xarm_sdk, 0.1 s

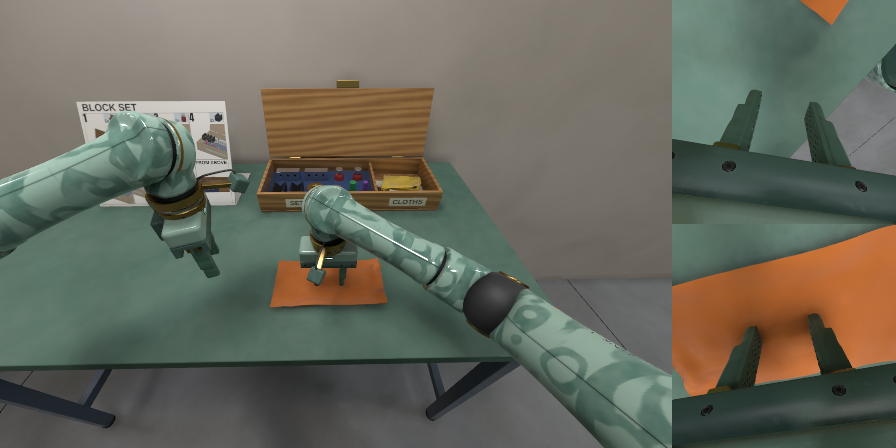R 481 15 874, 1 1 -100, -1 100 1, 46. L 440 223 998, -1 0 -100, -94 -35 1, 43. Base. Head 0 43. Camera 163 0 1342, 73 0 -68, 0 -100 0
right.set_servo_cartesian([481.4, 15.1, 874.2, 179.4, 0.4, -179.6])
right.set_gripper_position(352)
left.set_servo_cartesian([439.8, 222.8, 998.2, 179.6, 0.3, -69.8])
left.set_gripper_position(333)
base.move(0.0, 0.0, 0.0)
head.move(-0.1, 43.0)

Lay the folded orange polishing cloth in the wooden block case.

right.set_servo_cartesian([481.0, 14.5, 871.6, 179.3, 0.3, -179.6])
right.set_gripper_position(314)
left.set_servo_cartesian([440.0, 222.7, 998.2, 179.6, 0.3, -69.8])
base.move(-0.2, 0.0, 0.0)
head.move(0.0, 43.0)
